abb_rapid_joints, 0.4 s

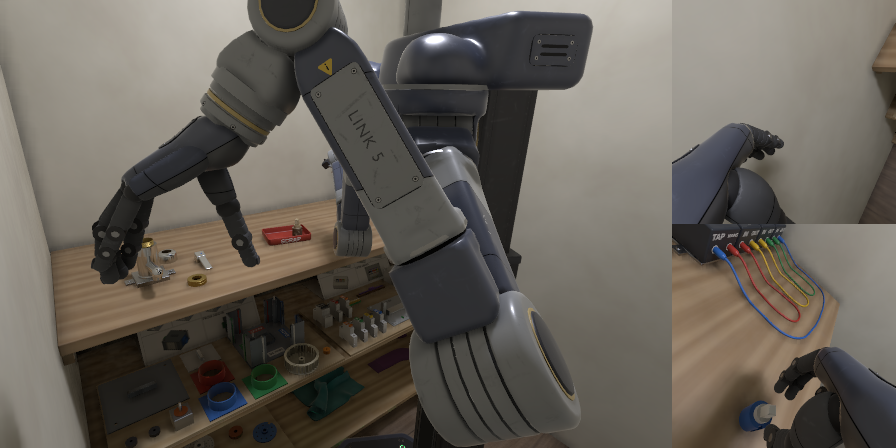R joints 15 5 73 119 -35 -96 45, 18 -524 87, 0 0 -100, -82 -57 0, 34, tips 15 22 124, 24 71 125, 6 72 125, -10 40 66, -21 39 60. L joints -101 -66 141 125 74 -112 23, 362 336 326, 0 0 -100, -100 0 0, 96, tips 15 12 123, 21 -106 124, 4 -106 125, -13 -107 122, -28 -104 102. Torso joints 656. Base. Camera 263 684 480, -12 -94 -33, -99 12 1
T_ROB_R: MoveAbsJ [15.1,5.0,72.8,118.8,-34.8,-95.7,45.2], vmax, fine, tool0;
T_ROB_R: g_MoveTo 34.5;
T_ROB_R: Set_thumb [15.1,22.1,124.2];
T_ROB_R: Set_index [23.7,71.3,125.4];
T_ROB_R: Set_middle [6.2,71.8,125.0];
T_ROB_R: Set_ring [-9.6,39.8,66.3];
T_ROB_R: Set_little [-21.1,38.9,59.8];
T_ROB_L: MoveAbsJ [-101.1,-66.5,140.7,124.5,73.8,-111.8,22.9], vmax, fine, tool0;
T_ROB_L: g_MoveTo 96.0;
T_ROB_L: Set_thumb [15.0,12.0,123.1];
T_ROB_L: Set_index [21.1,-105.7,124.2];
T_ROB_L: Set_middle [4.0,-106.2,125.3];
T_ROB_L: Set_ring [-12.6,-106.9,121.5];
T_ROB_L: Set_little [-28.2,-104.4,102.2];
Set_torso [655.6];
Set_base [0.0,0.0,0.0];

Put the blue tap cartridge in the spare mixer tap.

T_ROB_R: MoveAbsJ [14.5,4.0,72.8,118.2,-34.1,-95.4,46.1], vmax, fine, tool0;
T_ROB_R: g_MoveTo 27.1;
T_ROB_R: Set_thumb [15.1,26.1,124.2];
T_ROB_R: Set_index [23.7,66.8,125.4];
T_ROB_R: Set_middle [6.3,67.8,125.0];
T_ROB_R: Set_ring [-9.7,39.7,66.3];
T_ROB_R: Set_little [-20.9,38.9,59.7];
Set_base [-0.2,-0.1,0.0];
